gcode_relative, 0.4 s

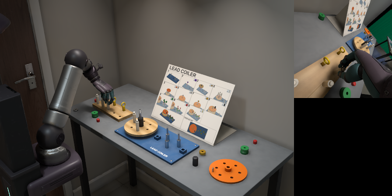R 527 235 869, 0 0 -100, 34 -94 0, 8, tips 15 35 125, 24 57 125, 7 60 126, -10 40 61, -21 40 55. Base. Camera -463 -1225 1733, 59 68 -44, 74 -68 -5

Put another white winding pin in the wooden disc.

G91 G1 X-3.4 Y-13.6 Z20.2 A0.1 B0.1 C-8.7 S0.0
M100 (index) -0.1 -1.1 -0.4
M100 (middle) -0.7 -0.1 -0.9
M100 (ring) 0.1 0.5 -1.2
M100 (little) -0.8 0.4 -2.7
